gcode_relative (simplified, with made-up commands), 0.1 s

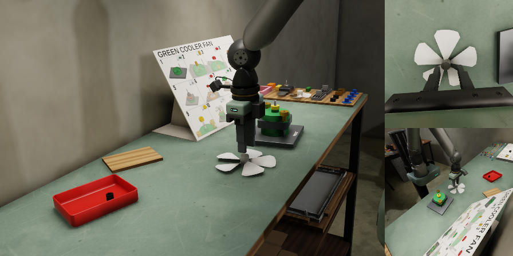R 459 51 50, 0 0 -100, -3 -100 0, 36. Base. Camera 79 846 404, 53 -78 -33, -84 -54 -7

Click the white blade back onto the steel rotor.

G91 G1 X0.2 Y1.7 Z-1.3 A-0.1 B0.1 C2.5 S35.8
